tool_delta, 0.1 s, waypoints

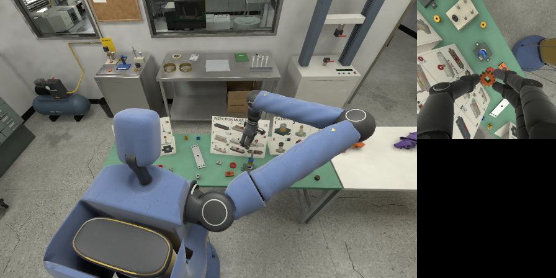R 222 950 808, -2 100 -2, -66 -3 -75, 25, tips 0 -25 177, 15 23 178, -15 24 178. Base. Camera 2012, -3 74 67, 100 3 0

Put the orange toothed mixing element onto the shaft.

R511490500500500506486t500506498i500496498m500496498 B500500501
